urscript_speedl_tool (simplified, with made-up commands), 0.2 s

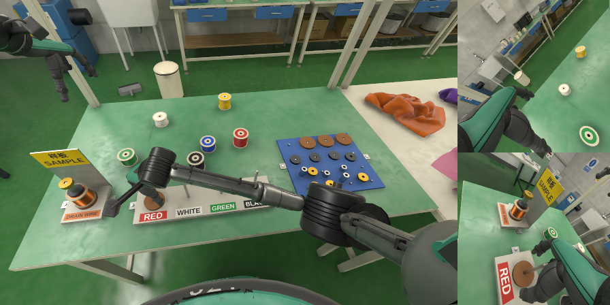R -219 509 262, 2 100 -2, -80 3 60, 76, tips 15 3 124, 23 92 125, 7 96 125, -10 40 63, -21 39 58. L -400 302 479, 1 100 0, -16 1 -99, 96, tips 15 12 123, 24 -105 124, 6 -106 125, -10 -40 66, -21 -39 60. Base. Head -8 49. Camera 569, 0 78 63, 100 -1 0

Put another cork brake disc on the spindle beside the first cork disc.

right: speedl(in_tool([-0.063, -0.037, -0.217, -0.03, 0.00, 0.00]), a=5)
right: rq_move(64)
right: set_thumb([0.000, 0.000, 0.000])
right: set_index([0.000, 0.000, 0.000])
right: set_middle([0.000, -0.021, 0.000])
right: set_ring([0.001, 0.000, 0.010])
right: set_little([-0.002, 0.001, 0.005])
left: speedl(in_tool([0.000, 0.000, 0.000, 0.00, 0.00, 0.00]), a=5)
left: rq_move(0)
left: set_thumb([0.000, 0.000, 0.000])
left: set_index([0.000, 0.000, 0.000])
left: set_middle([0.000, 0.000, 0.000])
left: set_ring([0.000, 0.000, 0.000])
left: set_little([0.000, 0.000, 0.000])
set_base([0.000, 0.000, 0.00])
set_head([0.00, 0.00])
